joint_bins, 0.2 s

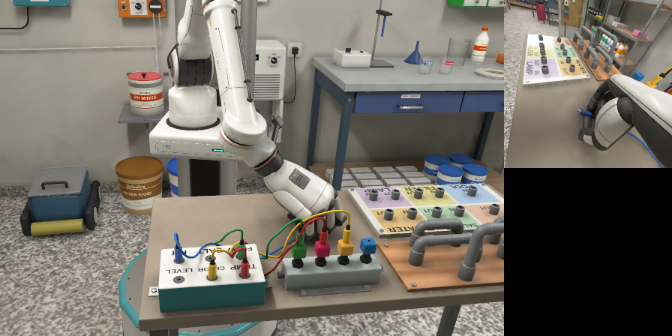R joints -23 33 108 -100 -46 104, 496 373 -2, -31 16 -94, 45 89 0, 6, tips 24 47 154, 25 87 156, 9 62 105, -14 57 94, -30 56 85. Torso joints 527. Base. Camera 1348 288 547, -90 -7 -43, -9 100 3

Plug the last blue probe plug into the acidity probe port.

128 128 128 128 128 128 4 128 131 127 128 125 128 128 128 128 128 128 128 128 128 128 128 128 128 128
